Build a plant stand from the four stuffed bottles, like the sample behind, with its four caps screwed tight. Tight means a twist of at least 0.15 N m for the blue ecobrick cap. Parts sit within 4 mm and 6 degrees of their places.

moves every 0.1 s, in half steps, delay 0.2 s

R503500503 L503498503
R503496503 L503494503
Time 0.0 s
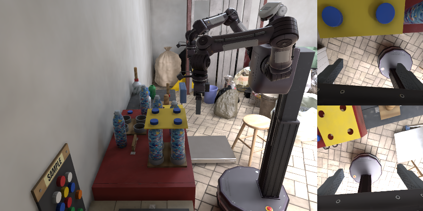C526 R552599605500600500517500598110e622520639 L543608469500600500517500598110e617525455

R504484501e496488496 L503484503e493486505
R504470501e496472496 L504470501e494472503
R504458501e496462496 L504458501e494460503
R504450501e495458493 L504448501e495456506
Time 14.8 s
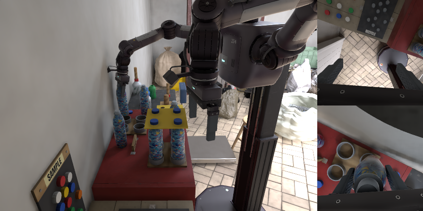C526 R437626552479597489451500587062e518533586 L527574371500600500478500597110e601491387

R504538501
R504546501e489518485
R504552504e491518486
R502554507
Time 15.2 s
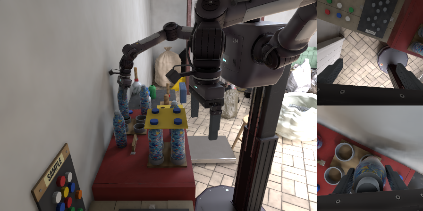C526 R437628552476596488451498587062e518534586 L528573371499600501478499598110e601490387

hold
R503552508
hold
hold
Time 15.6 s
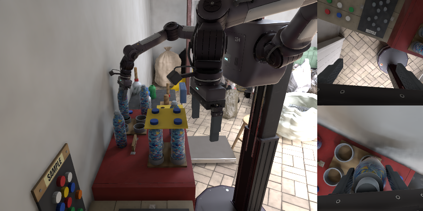C526 R436629552475596488451498587063e518535585 L528574371500600501478499598110e600490386

R503530503
R500512503
R497490503
R501470501
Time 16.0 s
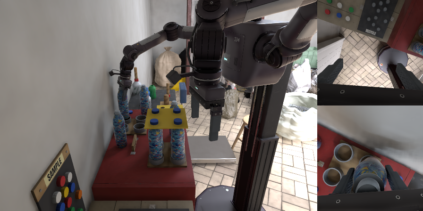C526 R436629552477597488451499587062e517535585 L527574371500600501478499597110e600490386

R504458501
R510460501
R511478500
hold
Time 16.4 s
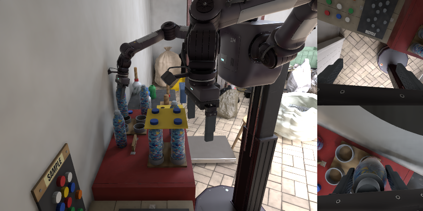C526 R435624552478597488451500587062e518532587 L526574371500600500478500597110e602490386

hold
hold
hold
R504496501
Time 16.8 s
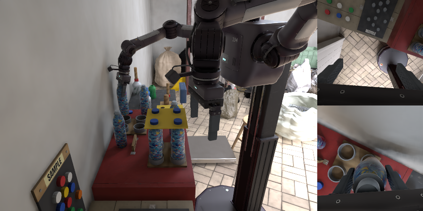C526 R436622552478597488451500587062e518531586 L527574371500600500478500597110e601490386

hold
R507494501
hold
hold
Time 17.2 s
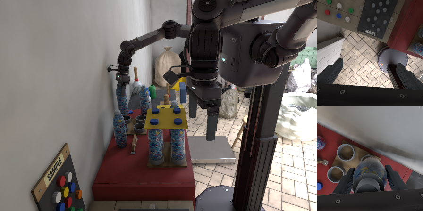C526 R436622552478597488451500587062e519531587 L527574371500600500478500597110e601490386

hold
hold
R508510491
R513522482
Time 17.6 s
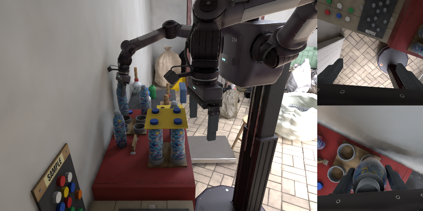C526 R436622552478597488451500587062e518531586 L527574371500600500478500597110e601490386

R512528487
R505528494
R503528500
R501528501
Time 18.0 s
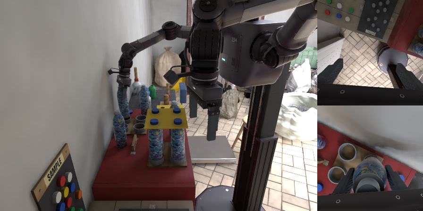C526 R437627550478597488451500587062e518534586 L527574371500600500478500597110e601490386

R503526503
R504520501e491508483 Le490500502
R504512501
R504504501
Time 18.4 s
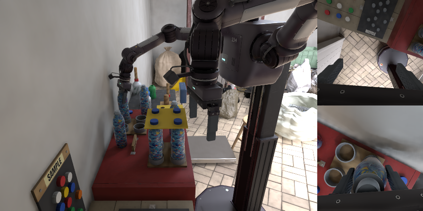C526 R437634550478597488451500587062e517537584 L527574371500600500478500597110e601490386

R504502501
hold
hold
hold
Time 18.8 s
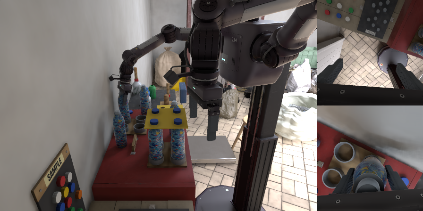C526 R437635550478597488451500587062e517537584 L527574371500600500478500597110e601490386

R503500500500500500515
hold
hold
hold
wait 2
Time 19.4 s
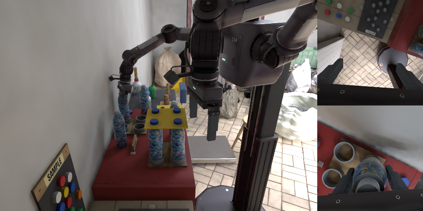C526 R437635549478597488451500587077e517537584 L527574371500600500478500598110e601490386

R503490503
R503470503
R501440501
R504414501
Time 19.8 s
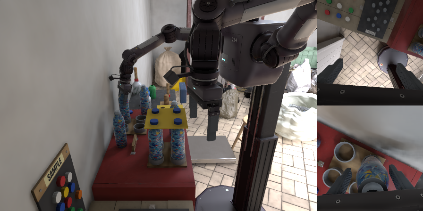C526 R437633549478597488451500587077e517536585 L527574371500600500478500597110e601490386

R506402497500500500517
R507402487501500499500e501454487
R507420466
R507444436
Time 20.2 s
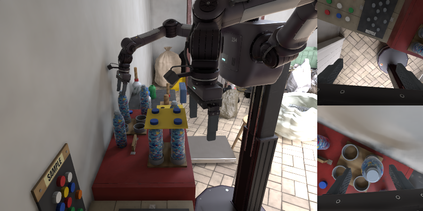C526 R437613548478597488451500587077e519527587 L527574371500600500478500597110e601490386

R510470409501502496500
R510488389
R509502378e469502412
R510510376501500499500e473504402
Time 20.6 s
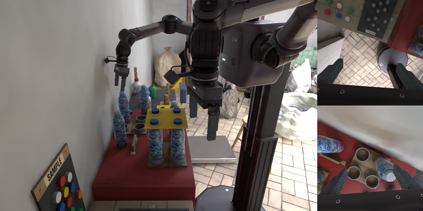C526 R439605526480597489452500588094e515523576 L527574371500600500478500597110e601490386

R512514383501500499500
R510514392500500497500
R509514408500502497500
R507512425
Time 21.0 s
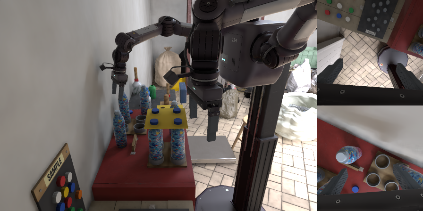C526 R440608500482598490452500588094e511525556 L527574371500600500478500597110e601490386

R505512445
R504510463500500500500
R505506480
hold
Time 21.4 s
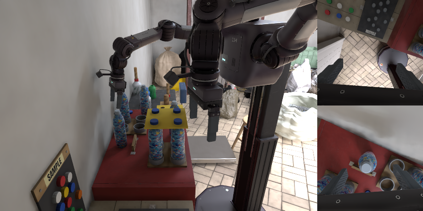C526 R441611489483598491453500588094e511529542 L527574371500600500478499597110e601490386

R504500504
hold
hold
hold
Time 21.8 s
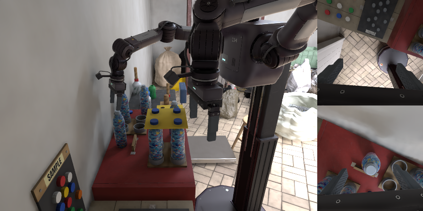C526 R441611488483598491453500588094e511529541 L527574371500600500478500598110e601490386

hold
R504500504
hold
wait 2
R505518507
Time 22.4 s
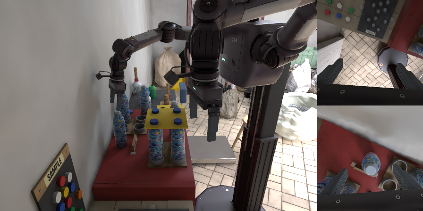C526 R441611488483598491453500588094e511529541 L527574371500600500478500597110e601490386

R505540507
R506562505
R504574504e501542482
R504572504e502540477
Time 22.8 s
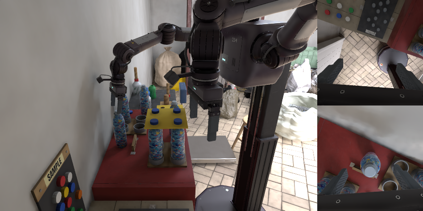C526 R441620489483598491453500588094e510534541 L527574371500600500478499597110e601490386

R504560504
R504544504
R504530504
R503516503
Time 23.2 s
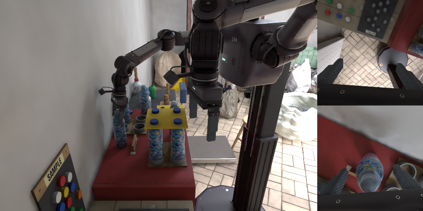C526 R441634489483598491453500588094e511541539 L527574371500600500478499598110e601490386

R504510504
R504504504
R504500504
hold
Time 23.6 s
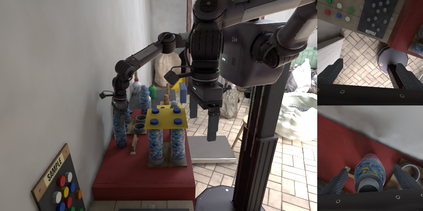C526 R441637489483598491453500588094e511543538 L527574371500600500478499597110e601490386

R504498504500500500460
R504498504500500500460
R504498504500500500460
hold
R504498504499500501460
hold
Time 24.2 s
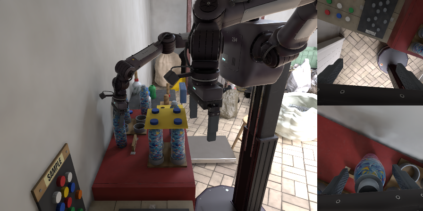C526 R441637489483598491453500588076e511543537 L527574371500600500478500597110e601490386

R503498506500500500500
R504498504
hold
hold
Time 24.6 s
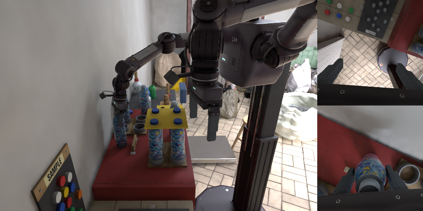C526 R441637489483598491452500588062e511543538 L527574371500600500478500597110e601490386

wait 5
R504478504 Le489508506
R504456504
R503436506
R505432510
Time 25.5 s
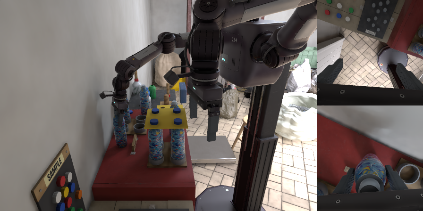C526 R441632489482598491452500588063e510541540 L527574371500600501478500597110e601491387

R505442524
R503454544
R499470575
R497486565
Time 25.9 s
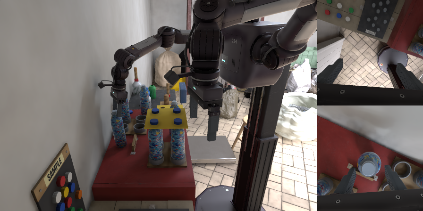C526 R441620493482598491452500588050e510534547 L527574371500600501478499597110e601491387

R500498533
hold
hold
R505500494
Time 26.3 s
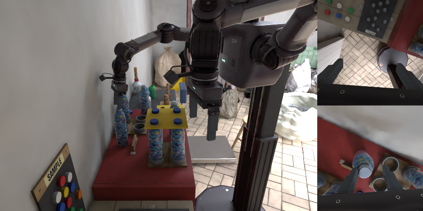C526 R440618502483598490452500588050e510532554 L527574371500600500478500598110e601491387

R505504491 L503498503
R505504488
R507504487
R506504484
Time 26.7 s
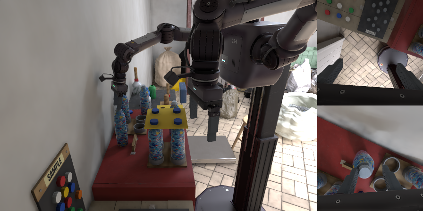C526 R441619499483598491452500588050e510533552 L527574371500600501478499597110e601491387

R506502481
R506500481
R508500483
R507500487
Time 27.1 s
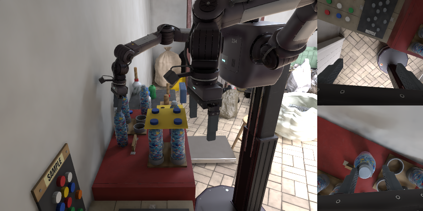C526 R441620494483598491452500588050e510534548 L527574371500600500478500598110e601491387

R505498491499500501527
R505498491
R505496491500500500540
R505496491500500500540
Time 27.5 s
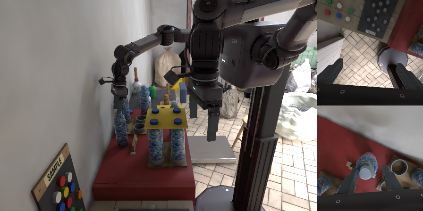C526 R442620491482598490452500588050e510534546 L527574371500600500478500597110e601491387

R505496494500500500540
R506498497500500500534
R504498501
hold
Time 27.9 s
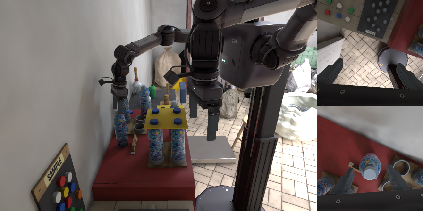C526 R442619489483598491453500588082e510534544 L527574371500600500478500598110e601491387

hold
hold
hold
R504520504
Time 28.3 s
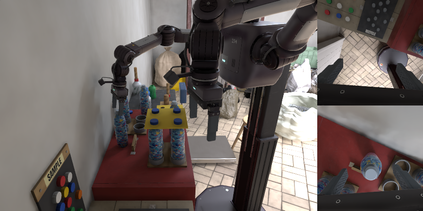C526 R442619489482598491453500588094e510534544 L527574371500600500478500598110e601491387

R504542504
R503556506
R503558506
R504550504
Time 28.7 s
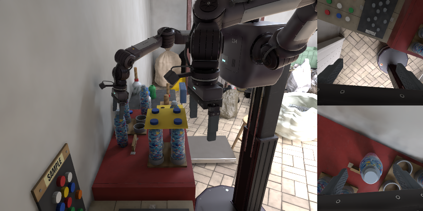C526 R442629489483598491452500588094e510539543 L527574371500600500478499597110e601491387

R504534504
R504518504
R504512504
hold
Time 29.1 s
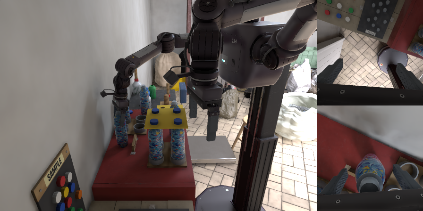C526 R442636489483598491453500588094e510544542 L527574371500600500478500598110e601491387

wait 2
R504498504500500500460
R504498504500500500460
R504498504500500500460
hold
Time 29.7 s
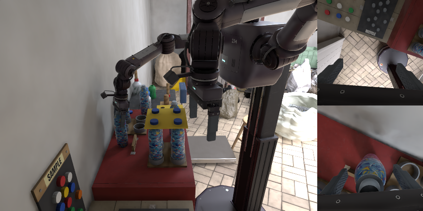C526 R442636489483598491452500588094e510544541 L527574371500600500478500597110e601491387

R504498504500500500460
R504498504500500500473
hold
hold
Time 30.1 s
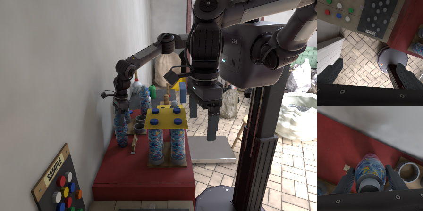C526 R442636490483598491452500588062e510544541 L527574371500600500478500597110e601491387

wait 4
R503480503
R503458503
R504436504e499462501
R506428508
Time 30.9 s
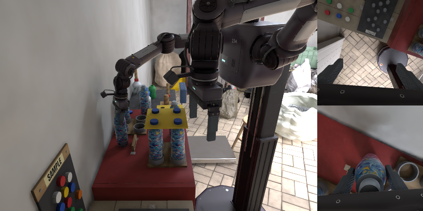C526 R442631489483598491452500588062e510542542 L527574371500600500478500597110e601491387

R502434524
R499448543
R494466571
R490482594
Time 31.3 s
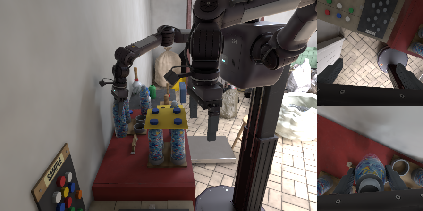C526 R442619494483598491452500588062e510534548 L527574371500600501478499597110e601491387

R487500600
R488508592e505502548
R493512575e504504534
R495512558e504506525
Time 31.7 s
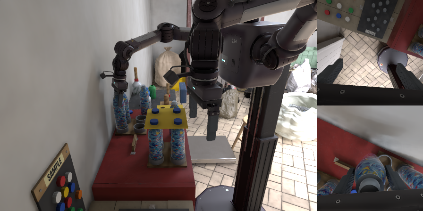C526 R439618514483598491452500588062e511532563 L527574371500600500478500598110e601491387

R497514541e500510508
R498512528e500506503
R499506516
hold
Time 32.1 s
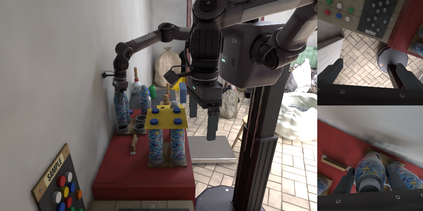C526 R437622524483598491452500588062e512533568 L527574371500600500478499597110e601491387

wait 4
R504496501
hold
hold
hold
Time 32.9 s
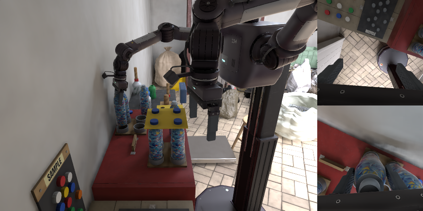C526 R437622524483598491452500588062e512533568 L527574371500600500478500598110e601491387

R503514503
R503530503
R504538501
R504536501
R503528503
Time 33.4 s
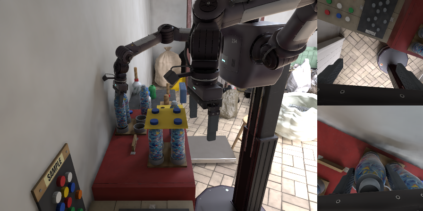C526 R437629524483598491452500588062e511536567 L527574371500600500478500597110e601491387

R504520504
R503512503
R504506501
R504500501
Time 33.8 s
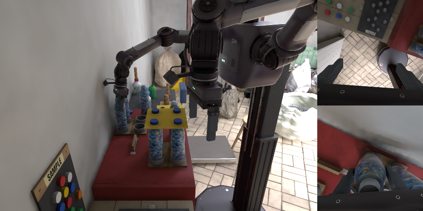C526 R437633524483598491452500588062e511539566 L527574371500600500478500598110e601491387

hold
R503500503
hold
R504500501500500500515
hold
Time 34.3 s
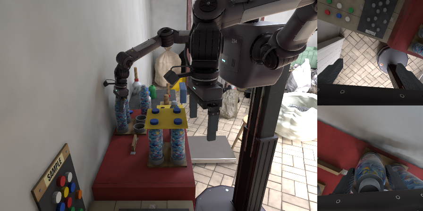C526 R437633524483598491452500588062e511539566 L527574371500600500478500598110e601491387

hold
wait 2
R503500503
R503496503
R503480503
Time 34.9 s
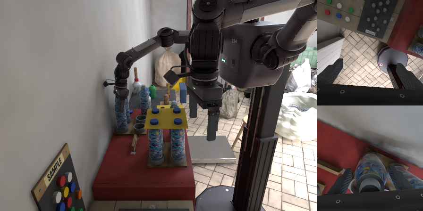C526 R437634524483598491452500588077e511540566 L527574371500600500478500597110e601491387

R503460503
R503436503
R506418505
R509408511e507454510
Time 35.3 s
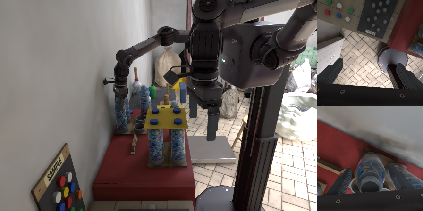C526 R437628524483598491452500588077e511536567 L527574371500600500478500597110e601491387

R512410516e510452512
R512424528
R514442535
R511456532
